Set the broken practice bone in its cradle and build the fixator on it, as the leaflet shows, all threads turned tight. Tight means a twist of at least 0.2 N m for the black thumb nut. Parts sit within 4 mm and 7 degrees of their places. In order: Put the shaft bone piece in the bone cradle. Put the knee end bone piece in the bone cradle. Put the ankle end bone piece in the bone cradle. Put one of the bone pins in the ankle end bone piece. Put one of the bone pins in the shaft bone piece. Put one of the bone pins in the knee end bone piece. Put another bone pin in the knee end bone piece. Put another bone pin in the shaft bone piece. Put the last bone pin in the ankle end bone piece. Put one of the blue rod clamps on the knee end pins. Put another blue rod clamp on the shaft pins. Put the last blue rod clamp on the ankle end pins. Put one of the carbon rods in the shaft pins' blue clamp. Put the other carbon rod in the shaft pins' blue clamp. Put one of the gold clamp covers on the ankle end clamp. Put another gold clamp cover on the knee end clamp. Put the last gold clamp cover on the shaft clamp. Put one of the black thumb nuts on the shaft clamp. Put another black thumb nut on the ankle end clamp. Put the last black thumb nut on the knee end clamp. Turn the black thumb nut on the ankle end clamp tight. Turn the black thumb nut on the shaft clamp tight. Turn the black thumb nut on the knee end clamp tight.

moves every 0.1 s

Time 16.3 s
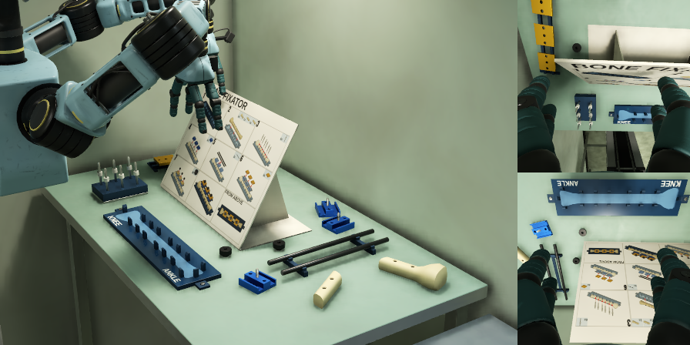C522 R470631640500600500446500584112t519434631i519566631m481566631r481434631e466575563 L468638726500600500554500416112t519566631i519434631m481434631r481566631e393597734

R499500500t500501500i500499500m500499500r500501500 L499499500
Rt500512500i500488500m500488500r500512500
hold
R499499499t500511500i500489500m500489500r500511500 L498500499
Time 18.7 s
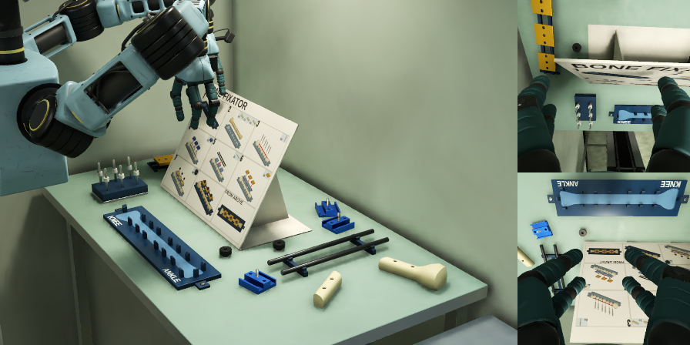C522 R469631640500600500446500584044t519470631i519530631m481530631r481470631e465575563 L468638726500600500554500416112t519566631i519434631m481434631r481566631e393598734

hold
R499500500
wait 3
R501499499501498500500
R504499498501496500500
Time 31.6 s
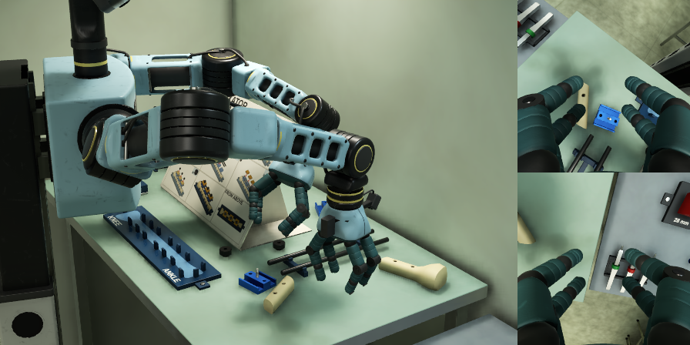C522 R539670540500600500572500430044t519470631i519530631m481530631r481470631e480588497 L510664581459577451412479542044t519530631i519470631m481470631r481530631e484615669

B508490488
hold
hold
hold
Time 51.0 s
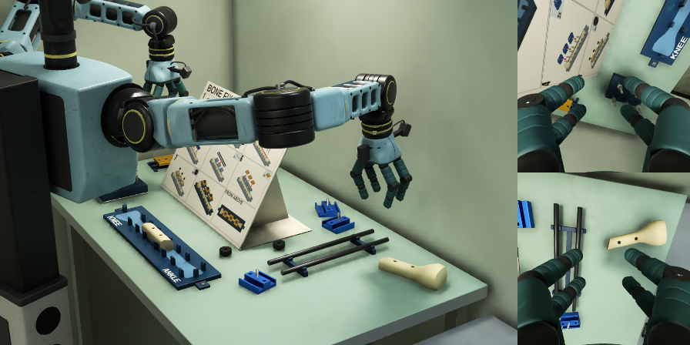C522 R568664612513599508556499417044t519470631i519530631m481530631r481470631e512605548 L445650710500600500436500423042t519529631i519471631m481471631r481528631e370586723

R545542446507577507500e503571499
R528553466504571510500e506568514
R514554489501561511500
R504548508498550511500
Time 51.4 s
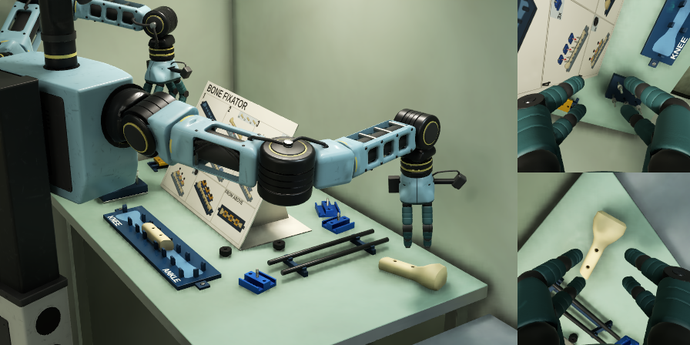C522 R581680597508600506476508403044t519470631i519530631m481530631r481470631e513627550 L445650710500600500436500423042t519529631i519471631m481471631r481528631e370586723

R499537518496539509500
R496525519496527506500
R496514513497516503500
R497506506
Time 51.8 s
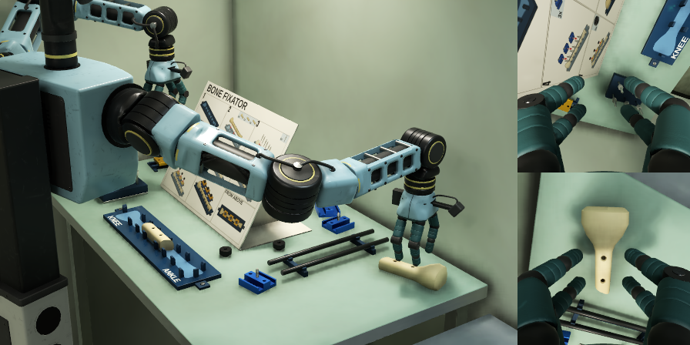C522 R580690603500600501442501419044t519470631i519530631m481530631r481470631e516638560 L445650710500600500436500423042t519529631i519471631m481471631r481528631e370586723

R498501502499503500500
hold
hold
hold
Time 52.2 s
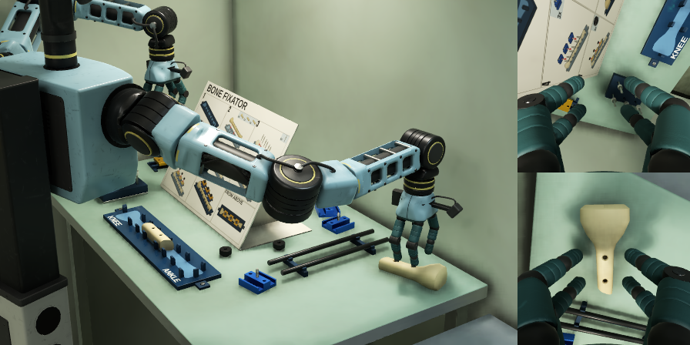C522 R580691604500600500440500420044t519470631i519530631m481530631r481470631e516638562 L445650710500600500436500423042t519529631i519471631m481471631r481528631e370586723

R498504499
R497510499
R497516499
R497519499
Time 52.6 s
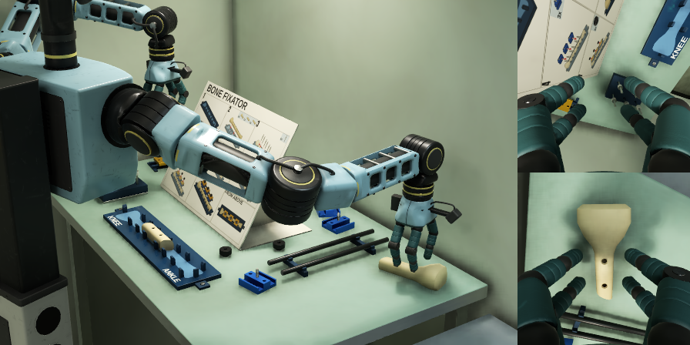C522 R580694603500600500440500420044t519470631i519530631m481530631r481470631e516639561 L445650710500600500436500423042t519529631i519471631m481471631r481528631e370586723

R498518500
R498516500
R498512500
R498508499
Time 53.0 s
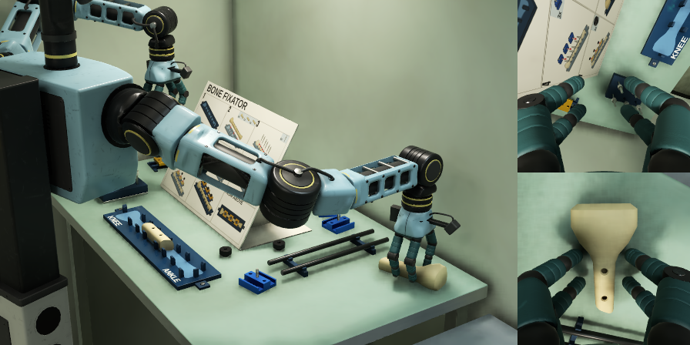C522 R580700603500600500440500420044t519470631i519530631m481530631r481470631e515641562 L445650710500600500436500423042t519529631i519471631m481471631r481528631e370586723

hold
R499501500
hold
hold
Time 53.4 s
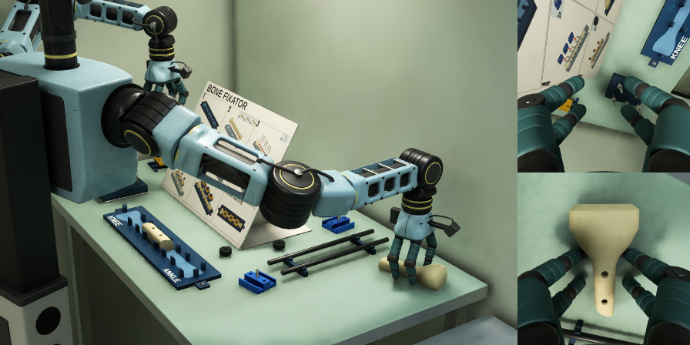C522 R580701603500600500440500420044t519470631i519530631m481530631r481470631e515641562 L445650710500600500436500423042t519529631i519471631m481471631r481528631e370586723

hold
R498499499
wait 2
Rt500512500i500488500m500488500r500512500
Rt500506499i500490498m500490498r500510498
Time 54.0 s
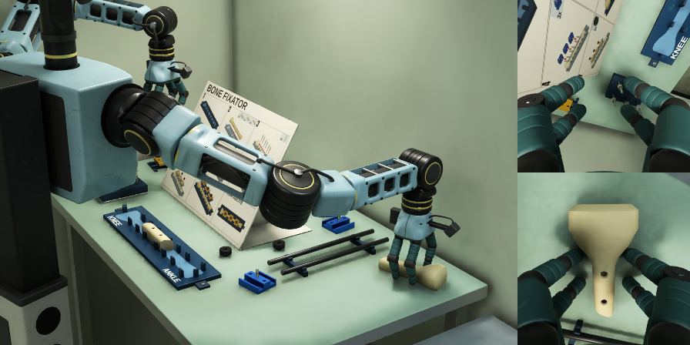C522 R580701603500600500440500420041t519472631i519529631m481529631r481471631e515641562 L445650710500600500436500423042t519529631i519471631m481471631r481528631e370586723

Rt500504500i500496500m500496500r500504500
Rt500505500i500495500m500495500r500505500
Rt500509498i500488497m500489497r500511497
Rt500514496i500480493m500480493r500520493
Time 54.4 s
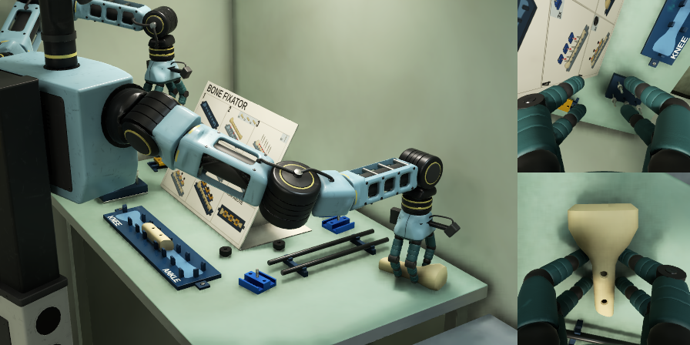C522 R580701603500600500440500420027t519479631i519522631m481520631r481480631e515641562 L445650710500600500436500423042t519529631i519471631m481471631r481528631e370586723

R499495500t500511496i500482493m500485494r500515494
R499488500t500512496i500481493m500484494r500516494
R499481501t500513495i500478491m500482493r500518493
R499476501t500514495i500477491m500481492r500519492
